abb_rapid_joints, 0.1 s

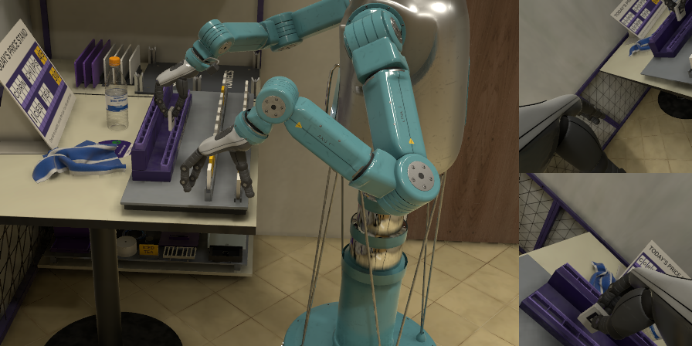R joints 67 9 -70 87 26 -80 58, 553 29 929, 4 1 -100, 98 20 4, 3, tips 16 37 124, 24 56 125, 7 54 126. L joints -24 39 54 134 63 -87 -1, 305 465 974, 0 0 -100, -100 0 0, 96, tips 15 12 123, 21 -106 124, 4 -106 125. Torso joints 323. Base. Camera 1 1589 1599, 18 -87 -45, -97 -22 4
T_ROB_R: MoveAbsJ [66.8,8.9,-70.4,86.8,26.5,-79.6,57.9], vmax, fine, tool0;
T_ROB_R: g_MoveTo 3.5;
T_ROB_R: Set_thumb [15.8,36.5,124.4];
T_ROB_R: Set_index [24.0,55.8,125.2];
T_ROB_R: Set_middle [6.8,54.2,125.6];
T_ROB_L: MoveAbsJ [-24.3,38.9,54.0,133.7,62.8,-87.1,-1.2], vmax, fine, tool0;
T_ROB_L: g_MoveTo 96.0;
T_ROB_L: Set_thumb [15.2,11.9,123.1];
T_ROB_L: Set_index [21.2,-105.6,124.3];
T_ROB_L: Set_middle [4.1,-106.2,125.3];
Set_torso [323.1];
Set_base [0.0,0.0,0.0];

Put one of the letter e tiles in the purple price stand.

T_ROB_R: MoveAbsJ [66.6,8.2,-70.6,85.3,25.7,-78.2,57.9], vmax, fine, tool0;
T_ROB_R: g_MoveTo 0.0;
T_ROB_R: Set_thumb [16.1,47.8,120.6];
T_ROB_R: Set_index [23.0,51.2,123.7];
T_ROB_R: Set_middle [6.0,49.2,123.0];
